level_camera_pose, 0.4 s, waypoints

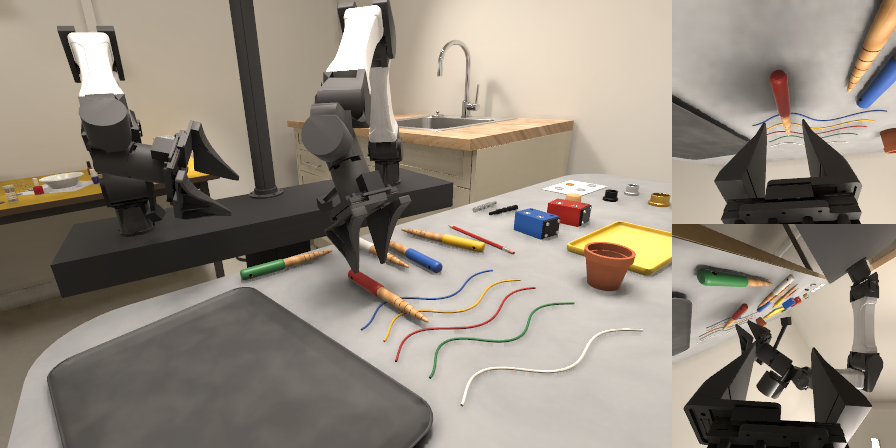R -197 166 637, 95 29 14, 6 -58 81, 75. L 32 260 536, 29 84 -45, 86 -2 52, 48. Camera 312, -2 34 94, 100 6 0
R451541409595529514506442581075 L508565384529584455586498552048

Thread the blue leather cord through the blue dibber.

L511575380529585455585499553048
